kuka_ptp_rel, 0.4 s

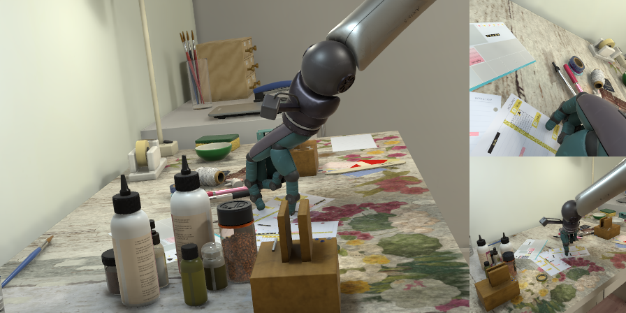R joints -54 71 38 70 86 -41 -93, 277 643 14, 0 0 -100, 70 72 0, 28, tips 16 17 124, 15 77 125, 6 43 75, -10 40 66, -21 39 59. Torso joints 645. Camera -756 688 300, 98 1 -19, -1 -99 -12

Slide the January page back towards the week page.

PTP_REL {A1 0.86, A2 -2.54, A3 1.34, A4 1.40, A5 1.81, A6 -1.20, A7 -1.70}
GRIP(30.8)
SET_thumb({thumb_x -1.8, thumb_y 0.7, thumb_z -0.2})
SET_index({index_x 0.1, index_y -0.1, index_z 1.0})
